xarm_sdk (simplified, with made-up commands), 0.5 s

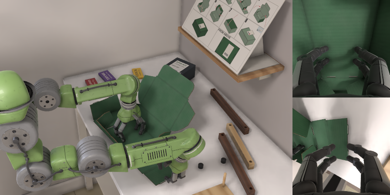R 549 -277 48, 3 44 -90, -6 -90 -44, 28, tips 19 -22 147, 18 22 146, -18 22 146, -18 -21 146. L 571 5 18, 1 1 -100, -100 7 0, 65, tips 19 41 147, 18 -41 146, -18 -41 147, -18 41 146. Base. Camera -112 -1043 1125, 48 65 -59, 81 -59 0
right.set_servo_cartesian([549.1, -277.0, 48.2, -153.8, 0.0, -3.8])
right.set_gripper_position(187)
right.move_thumb(18.5, -21.9, 146.7)
right.move_index(18.4, 21.8, 146.4)
right.move_middle(-18.4, 21.9, 146.2)
right.move_ring(-18.4, -21.4, 146.3)
left.set_servo_cartesian([571.2, 4.9, 17.5, -179.7, 0.4, -93.8])
left.set_gripper_position(439)
left.move_thumb(18.5, 40.6, 146.8)
left.move_index(18.4, -40.5, 146.5)
left.move_middle(-18.4, -40.9, 146.5)
left.move_ring(-18.4, 40.8, 146.4)
base.move(0.0, 0.0, 0.0)

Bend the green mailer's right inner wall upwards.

right.set_servo_cartesian([553.1, -276.3, 46.3, -153.8, 0.0, -3.6])
right.set_gripper_position(190)
right.move_thumb(18.5, -22.1, 146.7)
right.move_index(18.4, 22.3, 146.5)
right.move_middle(-18.4, 22.3, 146.3)
right.move_ring(-18.4, -22.4, 146.2)
left.set_servo_cartesian([567.7, 6.9, 2.4, -179.9, 0.1, -93.7])
left.set_gripper_position(430)
left.move_thumb(19.1, 40.9, 147.2)
left.move_index(18.4, -39.4, 147.6)
left.move_middle(-18.4, -41.2, 146.7)
left.move_ring(-18.4, 41.8, 148.4)
